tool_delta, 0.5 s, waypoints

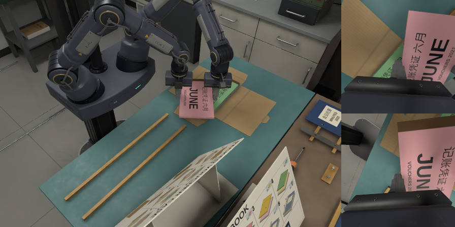R 32 842 878, -2 100 -1, 100 2 -6, 0. L 195 840 869, 1 100 0, -100 1 5, 0. Base. Camera 902, 0 74 67, 100 0 0

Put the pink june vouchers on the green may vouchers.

R589568499498500541500 L467448503499500542500 B500500500
